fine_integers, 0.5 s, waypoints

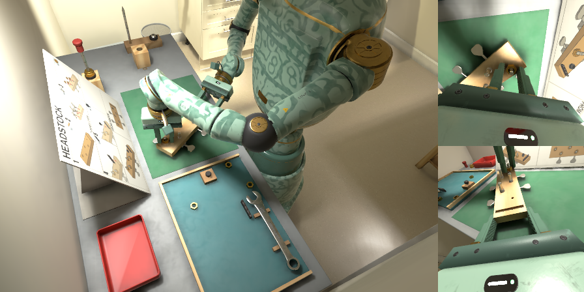R 354 -64 25, 79 51 -34, 55 -84 0, 63. L 529 36 52, 1 1 -100, 95 -32 0, 28. Base. Camera 642 603 751, -29 -54 -79, -90 42 5
35352,-6377,2478,-22380,-6671,-15739,6289,52869,3589,5210,-25461,-18368,-143,2812,0,0,0

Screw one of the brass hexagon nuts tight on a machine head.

35361,-6361,2435,-22385,-6685,-15725,5294,52945,3605,5237,-11745,-29121,-148,2812,-1,-2,-1
